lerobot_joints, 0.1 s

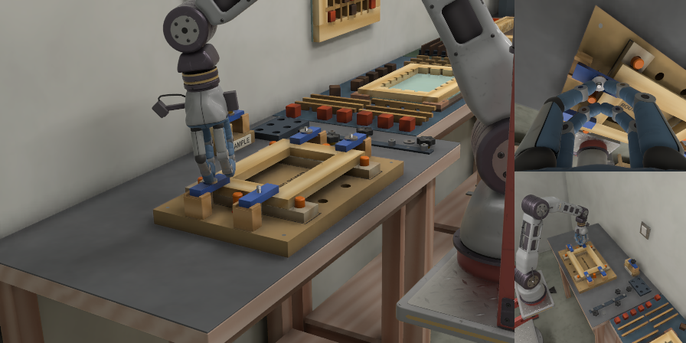R joints -25 20 105 -1 62 85, 748 198 68, -11 -6 -99, 51 -86 0, 10, tips 18 -13 147, 18 13 147, -18 6 143, -18 -5 143. Torso joints 324. Base. Camera -60 1215 531, 55 -77 -34, -82 -57 -5
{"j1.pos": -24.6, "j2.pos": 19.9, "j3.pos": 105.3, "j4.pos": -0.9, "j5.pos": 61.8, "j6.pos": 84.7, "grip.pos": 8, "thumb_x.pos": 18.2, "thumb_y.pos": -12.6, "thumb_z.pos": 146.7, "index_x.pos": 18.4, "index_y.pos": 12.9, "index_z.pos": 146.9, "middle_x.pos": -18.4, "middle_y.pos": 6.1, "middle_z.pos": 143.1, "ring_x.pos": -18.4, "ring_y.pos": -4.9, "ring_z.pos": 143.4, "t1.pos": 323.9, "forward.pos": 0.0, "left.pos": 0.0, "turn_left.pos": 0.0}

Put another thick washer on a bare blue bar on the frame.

{"j1.pos": -24.6, "j2.pos": 19.9, "j3.pos": 105.2, "j4.pos": -0.9, "j5.pos": 62.0, "j6.pos": 84.7, "grip.pos": 12, "thumb_x.pos": 18.2, "thumb_y.pos": -18.1, "thumb_z.pos": 146.2, "index_x.pos": 18.4, "index_y.pos": 17.4, "index_z.pos": 145.8, "middle_x.pos": -18.4, "middle_y.pos": 18.2, "middle_z.pos": 145.6, "ring_x.pos": -18.4, "ring_y.pos": -18.1, "ring_z.pos": 146.0, "t1.pos": 323.9, "forward.pos": 0.1, "left.pos": 0.0, "turn_left.pos": 0.0}
